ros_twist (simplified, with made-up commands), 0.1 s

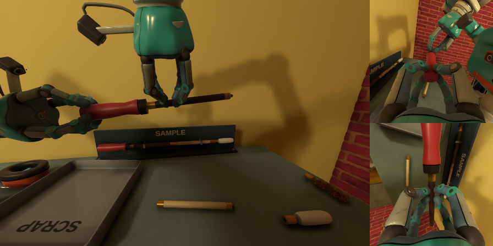R 407 -22 1080, 43 -9 -90, 64 -67 37, 13, tips 0 -11 122, 15 0 123, 0 15 123, -13 0 123. L 411 123 1060, 0 -100 9, -54 8 84, 21, tips 0 14 121, 15 0 121, 0 -20 122, -19 0 122. Base. Camera 169 -14 1092, 96 -14 -24, -15 -99 0

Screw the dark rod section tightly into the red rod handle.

right_twist: {linear: {x: 0.000, y: 0.000, z: 0.000}, angular: {x: -0.06, y: 0.18, z: 0.00}}
right_gripper: {position: 0.000}
right_thumb: {thumb_x: 0.000, thumb_y: 0.000, thumb_z: 0.000}
right_index: {index_x: 0.000, index_y: 0.000, index_z: 0.000}
right_middle: {middle_x: 0.000, middle_y: 0.000, middle_z: 0.000}
right_ring: {ring_x: 0.000, ring_y: 0.000, ring_z: 0.000}
left_twist: {linear: {x: 0.000, y: 0.000, z: -0.008}, angular: {x: 0.03, y: -1.74, z: 0.18}}
left_gripper: {position: 0.006}
left_thumb: {thumb_x: 0.000, thumb_y: 0.002, thumb_z: -0.009}
left_index: {index_x: 0.000, index_y: 0.000, index_z: 0.000}
left_middle: {middle_x: 0.000, middle_y: 0.000, middle_z: 0.000}
left_ring: {ring_x: 0.000, ring_y: 0.000, ring_z: -0.010}
cmd_vel: {linear: {x: 0.000, y: 0.000}, angular: {z: 0.00}}
